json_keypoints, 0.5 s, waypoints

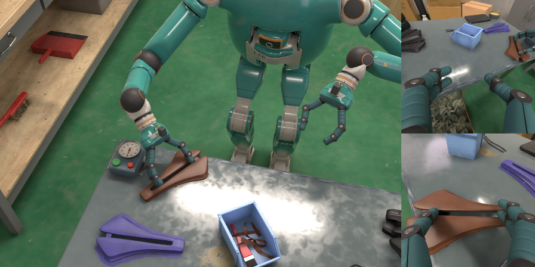R 671 -205 31, 45 62 -64, 84 -53 7, 110, tips 0 -65 146, 12 62 147, -12 63 147. L 537 171 148, 74 -35 -58, -43 -91 0, 60, tips 0 39 146, 12 -38 147, -12 -38 147. Camera 1410 85 1089, -63 -18 -75, -25 97 -2
{"right": {"points": [616.8, -279.5, 107.8, 615.9, -170.3, 26.0, 725.4, -239.8, 35.3], "thumb": [0.0, -64.6, 145.6], "index": [11.5, 62.5, 146.9], "middle": [-11.5, 62.7, 146.7]}, "left": {"points": [448.6, 213.0, 217.4, 520.3, 134.7, 148.5, 554.4, 207.3, 148.2], "thumb": [0.0, 39.2, 145.6], "index": [11.5, -38.1, 146.9], "middle": [-11.5, -38.2, 146.7]}}

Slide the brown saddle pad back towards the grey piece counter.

{"right": {"points": [613.9, -290.3, 127.9, 621.4, -182.5, 45.3, 723.8, -259.3, 54.0], "thumb": [0.0, -62.0, 146.3], "index": [11.5, 62.8, 146.9], "middle": [-11.5, 63.1, 147.1]}, "left": {"points": [449.8, 212.4, 216.8, 521.3, 134.0, 147.8, 555.5, 206.9, 147.5], "thumb": [0.0, 38.7, 145.2], "index": [11.5, -38.2, 146.9], "middle": [-11.5, -38.3, 146.6]}}
